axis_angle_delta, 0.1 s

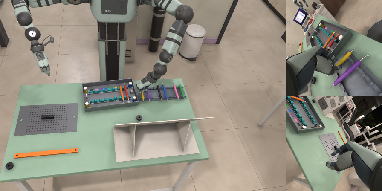R 414 -369 141, 0 0 -100, 94 33 0, 13, tips 12 21 104, 12 58 106, 5 37 62, -8 33 55. L 482 140 34, -1 11 -99, -2 99 11, 9, tips 12 -24 104, 13 -55 105, 6 -36 62, -8 -33 55. Base. Camera 1339 -84 1048, -62 17 -77, 14 98 11

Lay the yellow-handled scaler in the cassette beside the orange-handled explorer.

right position: 0.0 0.0 0.0; gripper: 1.3; thumb: 0.0 0.0 0.0; index: 0.0 0.0 0.0; middle: 0.0 0.0 0.0; ring: 0.0 0.0 -0.1
left position: 0.1 0.0 -0.6; rotation: -0.75 -0.64 -0.17 0.1; gripper: 0.9; thumb: 0.0 0.0 0.0; index: 0.0 0.0 0.0; middle: 0.0 0.0 0.0; ring: 0.0 0.0 0.0
base: 0.0 0.0 0.0
